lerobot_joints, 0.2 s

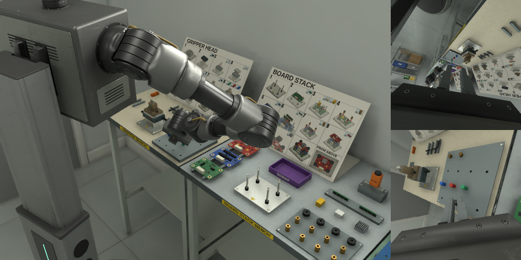R joints 41 45 -102 122 8 -48 -86, 388 -115 934, 49 48 -73, 22 -88 -43, 8. L joints 65 77 -81 119 -47 20 47, 400 305 1106, 6 -71 -70, 100 8 0, 21. Torso joints 927. Base. Camera -597 -877 1774, 69 47 -54, 56 -83 -1
{"right_j1.pos": 41.3, "right_j2.pos": 44.8, "right_j3.pos": -102.1, "right_j4.pos": 121.8, "right_j5.pos": 8.2, "right_j6.pos": -48.0, "right_j7.pos": -85.8, "right_grip.pos": 8, "left_j1.pos": 65.1, "left_j2.pos": 76.7, "left_j3.pos": -81.2, "left_j4.pos": 118.8, "left_j5.pos": -46.7, "left_j6.pos": 19.8, "left_j7.pos": 47.5, "left_grip.pos": 19, "t1.pos": 926.8, "forward.pos": 0.0, "left.pos": 0.0, "turn_left.pos": 0.0}

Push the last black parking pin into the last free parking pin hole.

{"right_j1.pos": 43.8, "right_j2.pos": 42.5, "right_j3.pos": -98.5, "right_j4.pos": 118.8, "right_j5.pos": -3.8, "right_j6.pos": -44.0, "right_j7.pos": -54.4, "right_grip.pos": 0, "left_j1.pos": 65.1, "left_j2.pos": 76.6, "left_j3.pos": -81.3, "left_j4.pos": 118.7, "left_j5.pos": -46.7, "left_j6.pos": 19.9, "left_j7.pos": 47.4, "left_grip.pos": 19, "t1.pos": 926.8, "forward.pos": 0.0, "left.pos": 0.0, "turn_left.pos": 0.0}
